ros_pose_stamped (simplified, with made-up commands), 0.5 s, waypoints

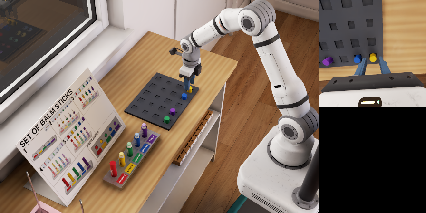R 570 -64 848, -2 0 -100, 16 -99 0, 36. Camera -202 1101 2148, 44 -54 -72, -78 -63 0
pose: {position: {x: 0.5702, y: -0.0643, z: 0.8477}, orientation: {x: 0.997, y: 0.082, z: -0.008, w: 0.001}}
gripper: {position: 0.0361}

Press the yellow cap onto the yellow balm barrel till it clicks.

pose: {position: {x: 0.5691, y: -0.0653, z: 0.8287}, orientation: {x: 0.997, y: 0.082, z: -0.007, w: 0.002}}
